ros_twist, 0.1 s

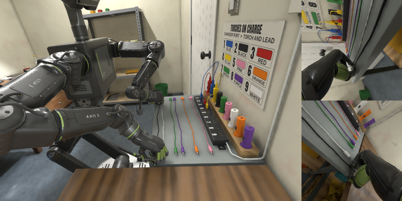R 335 -349 796, 3 -25 -97, 100 4 3, 0, tips 18 35 105, 19 57 107, 7 43 71, -10 40 62, -21 39 56. L 337 89 812, 4 71 -70, -100 -2 -8, 3, tips 12 -35 124, 15 -62 126, 6 -44 70, -10 -40 62, -21 -40 56. Base. Camera 396 -733 1241, -11 89 -44, 99 7 -11

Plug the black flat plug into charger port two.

right_twist: {linear: {x: 0.001, y: 0.003, z: 0.006}, angular: {x: 0.00, y: 0.00, z: 0.00}}
right_gripper: {position: 0.000}
right_thumb: {thumb_x: 0.000, thumb_y: 0.000, thumb_z: 0.000}
right_index: {index_x: 0.000, index_y: 0.000, index_z: 0.000}
right_middle: {middle_x: 0.000, middle_y: 0.000, middle_z: -0.018}
right_ring: {ring_x: 0.000, ring_y: -0.001, ring_z: -0.017}
right_little: {little_x: 0.000, little_y: 0.000, little_z: 0.000}
left_twist: {linear: {x: 0.000, y: -0.003, z: 0.013}, angular: {x: 0.00, y: 0.00, z: 0.00}}
left_gripper: {position: 0.000}
left_thumb: {thumb_x: 0.000, thumb_y: 0.000, thumb_z: 0.000}
left_index: {index_x: 0.000, index_y: 0.000, index_z: 0.000}
left_middle: {middle_x: 0.000, middle_y: -0.001, middle_z: -0.013}
left_ring: {ring_x: 0.000, ring_y: 0.001, ring_z: -0.013}
left_little: {little_x: 0.000, little_y: 0.000, little_z: 0.000}
cmd_vel: {linear: {x: 0.000, y: 0.000}, angular: {z: 0.00}}
